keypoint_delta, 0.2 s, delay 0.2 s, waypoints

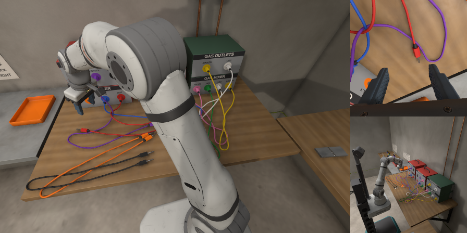R -366 450 482, -27 96 10, -34 0 -94, 58. Base. Head -15 47. Camera 624, 0 73 69, 100 0 0

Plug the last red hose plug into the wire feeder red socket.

R494517503492504488523503480 B501500500 E502499
